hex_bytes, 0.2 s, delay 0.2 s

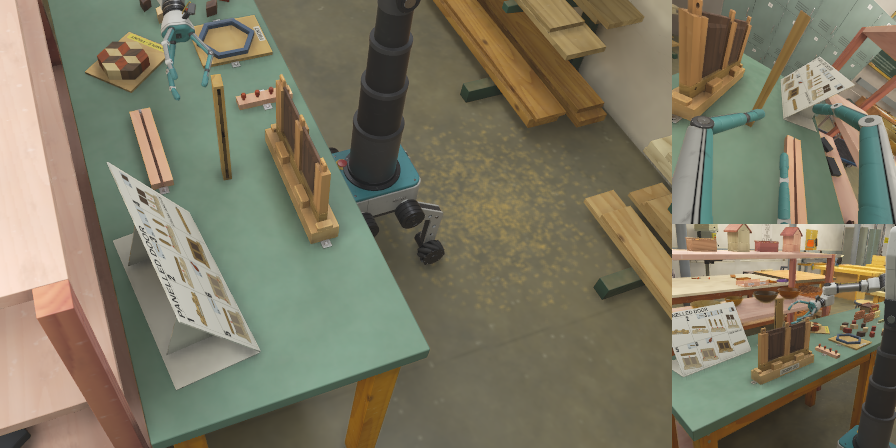R -298 1196 1296, 24 30 -92, -97 -2 -26, 88, tips 0 -40 199, 48 28 199, -48 28 200. Base. Camera 1374, 5 80 59, 100 -6 0

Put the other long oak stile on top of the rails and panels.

7ED72E97A7FB90E8167F6800800800800800800800800800800800800
